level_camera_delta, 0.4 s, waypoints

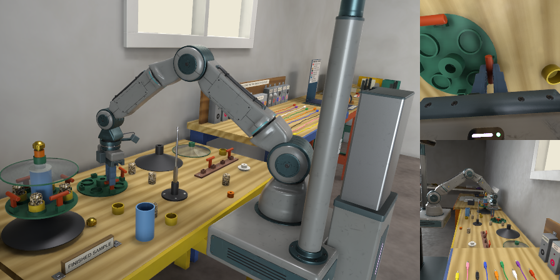R -306 520 1133, 0 100 0, 64 0 -77, 10. Base. Camera 570, 2 29 96, 100 -7 0

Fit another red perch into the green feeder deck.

R500499499500500500515 B500500500
